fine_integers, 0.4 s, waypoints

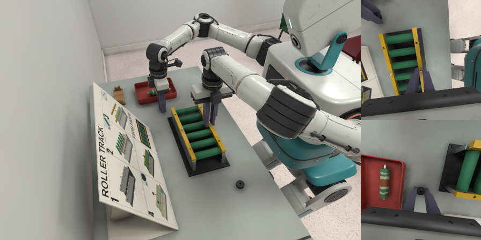R 488 -285 815, 0 0 -100, -4 100 0, 25. L 348 -79 883, -1 0 -100, -100 -4 1, 12. Base. Camera 588 497 1495, -16 -70 -70, -97 25 -3
48781,-28511,81543,664,-31409,-20,2539,34760,-7911,88292,22617,-21745,-58,1235,0,0,0

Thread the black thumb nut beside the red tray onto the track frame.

48775,-28510,81587,670,-31411,-14,0,34769,-7920,87508,22610,-21752,-63,2636,-57,5,-1
